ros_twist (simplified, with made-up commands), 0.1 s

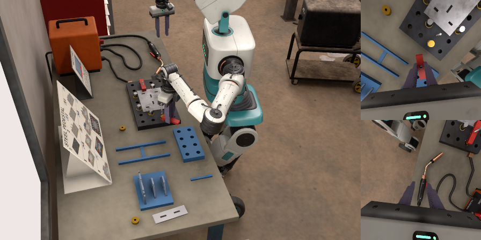R 338 -345 179, 0 0 -100, 95 33 0, 40. L 329 272 91, 0 1 -100, -55 -84 -1, 22. Base. Camera 401 1652 1308, -6 -75 -66, -100 7 2

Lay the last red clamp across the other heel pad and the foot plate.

right_twist: {linear: {x: 0.000, y: 0.000, z: 0.000}, angular: {x: 0.00, y: 0.00, z: 0.00}}
right_gripper: {position: 0.040}
left_twist: {linear: {x: 0.064, y: -0.206, z: 0.014}, angular: {x: 0.03, y: 0.02, z: -1.47}}
left_gripper: {position: 0.010}
cmd_vel: {linear: {x: 0.000, y: 0.000}, angular: {z: 0.00}}
